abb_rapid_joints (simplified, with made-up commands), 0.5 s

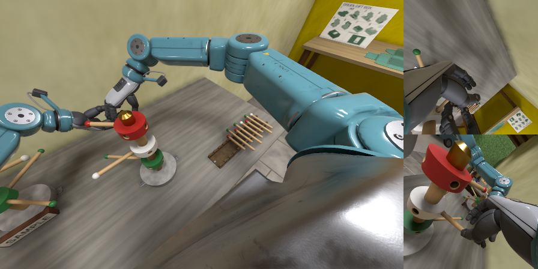R joints 97 24 -92 70 130 -61 -63, 544 -25 242, -2 17 -98, -11 98 17, 24, tips 15 27 125, 22 66 125, 4 66 125. L joints 75 24 -67 71 104 -56 125, 608 -15 242, 11 -99 0, -6 -1 100, 21, tips 15 -29 124, 21 -64 126, 5 -65 126. Torso joints 296. Base. Head -36 53. Camera 136 -43 582, 48 -35 -80, -59 -81 0
T_ROB_R: MoveAbsJ [96.7,24.1,-91.6,69.5,130.4,-60.7,-63.0], v10, fine, tool0;
T_ROB_R: g_MoveTo 23.9;
T_ROB_R: Set_thumb [14.8,27.4,124.6];
T_ROB_R: Set_index [21.5,66.1,125.1];
T_ROB_R: Set_middle [4.4,66.4,125.5];
T_ROB_L: MoveAbsJ [74.9,24.1,-66.7,70.9,103.8,-56.0,125.4], v10, fine, tool0;
T_ROB_L: g_MoveTo 20.5;
T_ROB_L: Set_thumb [15.2,-29.2,124.3];
T_ROB_L: Set_index [21.4,-64.3,125.7];
T_ROB_L: Set_middle [5.5,-65.2,125.6];
Set_torso [295.6];
Set_base [0.0,0.0,0.0];
Set_head [-36.1,53.0];

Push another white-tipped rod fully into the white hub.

T_ROB_R: MoveAbsJ [97.7,27.8,-91.4,73.6,129.6,-61.0,-61.7], v40, fine, tool0;
T_ROB_R: g_MoveTo 17.4;
T_ROB_R: Set_thumb [15.3,32.9,123.6];
T_ROB_R: Set_index [21.1,63.1,124.6];
T_ROB_R: Set_middle [4.4,63.9,125.0];
T_ROB_L: MoveAbsJ [75.8,21.5,-65.8,64.7,106.0,-59.5,122.2], v50, fine, tool0;
T_ROB_L: g_MoveTo 19.6;
T_ROB_L: Set_thumb [15.3,-29.3,124.3];
T_ROB_L: Set_index [21.9,-64.7,125.7];
T_ROB_L: Set_middle [1.5,-63.3,124.7];
Set_base [0.0,0.1,0.0];
